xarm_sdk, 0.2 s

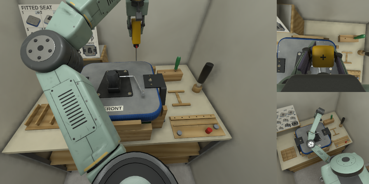R 835 -35 1131, 42 2 -91, 5 -100 0, 41. Base. Head -4 47. Camera 236 -6 1329, 68 -5 -73, -7 -100 0
arm.set_servo_cartesian([835.4, -34.6, 1131.3, 179.9, -24.9, 2.9])
arm.set_gripper_position(292)
base.move(0.0, 0.0, 0.0)
head.move(-4.0, 47.0)

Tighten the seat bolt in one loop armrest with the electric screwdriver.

arm.set_servo_cartesian([812.0, 17.9, 1135.9, 180.0, -24.4, 3.4])
arm.set_gripper_position(225)
